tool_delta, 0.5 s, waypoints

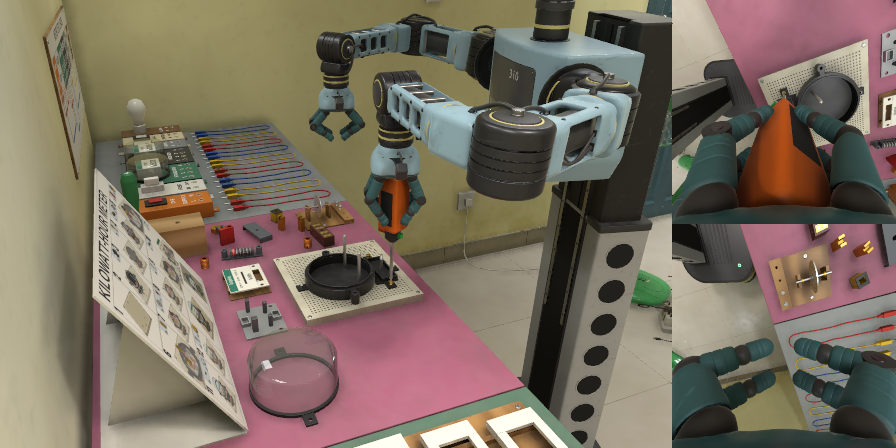R -3 440 1327, 0 100 0, -100 0 -10, 17, tips 19 -17 109, 19 17 110, -19 16 109, -19 -16 109. L 97 445 923, 0 100 0, -100 0 -2, 19, tips 19 18 130, 19 -18 130, -19 -17 130, -19 17 130. Base. Camera 612, -1 45 89, 100 1 0

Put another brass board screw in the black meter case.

R500500500500500500501t500501500i500499500m500500500r500500500 L500500502500500500485t499474488i503543466m503542468r503457466 B500500500
